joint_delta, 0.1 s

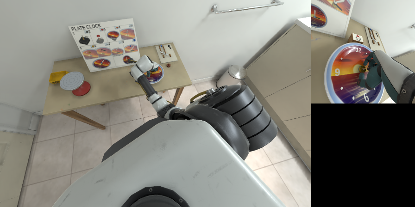R joints 17 1 87 -29 -82 53, 505 -315 887, 0 1 -100, 59 -81 -1, 15, tips 17 26 106, 17 68 108, 7 43 71, -10 41 61, -22 40 57. Torso joints 424. Base. Head -35 65. Camera 43 -38 1505, 34 -24 -91, -57 -82 0

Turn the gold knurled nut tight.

R455569584708570229501t500500501i499500500m500500503r500499504l501499502 B500500500 E501500
